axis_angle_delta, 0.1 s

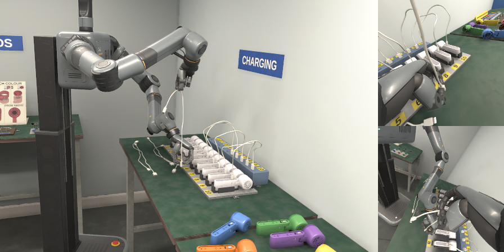R 498 -188 396, -17 -8 -98, -12 99 -6, 0, tips 18 46 107, 25 58 109, 6 45 64, -14 42 56. L 524 -163 64, -5 -39 -92, -100 5 3, 0, tips 17 -33 108, 24 -53 109, 6 -44 75, -13 -40 67. Base. Camera 601 -1619 627, -4 97 -25, 100 5 5

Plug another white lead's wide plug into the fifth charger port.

right position: -0.1 0.5 -0.1; rotation: 0.01 0.01 -1.00 0.8; thumb: 0.3 1.3 -0.9; index: -0.1 -1.4 -0.9; middle: 0.0 0.0 0.0; ring: 0.0 0.0 0.0
left position: -0.1 1.1 0.5; rotation: 0.00 0.00 1.00 2.0; gripper: 0.0; thumb: 0.3 -1.5 -0.8; index: -0.1 1.3 -1.0; middle: 0.0 0.0 -0.3; ring: 0.0 0.0 -0.3
base: 0.0 0.0 0.0
